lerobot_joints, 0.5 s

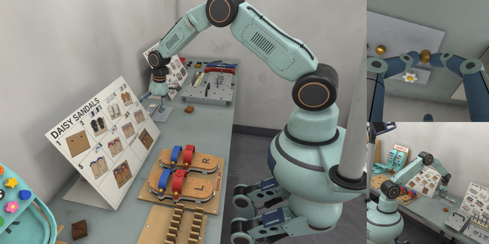R joints 17 40 82 7 44 -97, 551 -166 53, 8 1 -100, 25 97 3, 80, tips 0 -21 146, 11 4 144, -96 56 128. Torso joints 203. Base. Camera 201 724 587, 21 -81 -54, -97 -24 -1
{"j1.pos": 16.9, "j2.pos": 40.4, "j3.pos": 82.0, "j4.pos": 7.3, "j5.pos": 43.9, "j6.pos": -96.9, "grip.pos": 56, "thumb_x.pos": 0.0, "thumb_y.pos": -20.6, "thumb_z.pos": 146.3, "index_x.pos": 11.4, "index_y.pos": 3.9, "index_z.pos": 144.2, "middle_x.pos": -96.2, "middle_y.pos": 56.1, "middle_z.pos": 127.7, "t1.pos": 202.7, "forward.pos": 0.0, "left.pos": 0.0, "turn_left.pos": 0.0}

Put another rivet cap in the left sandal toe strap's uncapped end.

{"j1.pos": 16.4, "j2.pos": 24.6, "j3.pos": 107.6, "j4.pos": 9.4, "j5.pos": 35.0, "j6.pos": -106.6, "grip.pos": 46, "thumb_x.pos": 0.0, "thumb_y.pos": -16.0, "thumb_z.pos": 144.7, "index_x.pos": 8.7, "index_y.pos": -1.4, "index_z.pos": 141.6, "middle_x.pos": -97.4, "middle_y.pos": 56.9, "middle_z.pos": 126.3, "t1.pos": 202.7, "forward.pos": 0.1, "left.pos": 0.0, "turn_left.pos": 0.0}
